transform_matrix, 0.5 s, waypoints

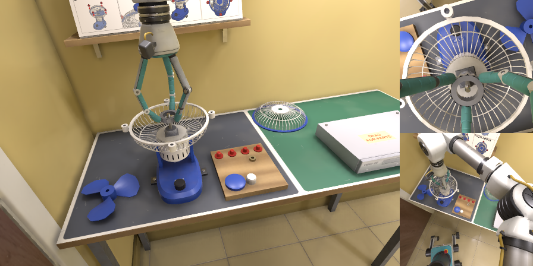R 618 -141 186, -2 4 -100, 95 32 -1, 43, tips 0 -24 199, 22 14 200, -30 17 199. Base. Camera 182 63 454, 69 -45 -57, -59 -80 -8
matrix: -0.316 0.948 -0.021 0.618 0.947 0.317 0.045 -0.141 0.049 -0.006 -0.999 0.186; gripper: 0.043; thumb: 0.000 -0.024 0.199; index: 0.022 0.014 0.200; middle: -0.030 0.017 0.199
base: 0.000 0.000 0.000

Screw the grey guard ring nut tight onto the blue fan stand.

matrix: -0.349 0.937 -0.025 0.617 0.935 0.350 0.053 -0.139 0.059 -0.004 -0.998 0.175; gripper: 0.029; thumb: 0.000 -0.012 0.196; index: 0.008 0.004 0.195; middle: -0.015 0.009 0.196
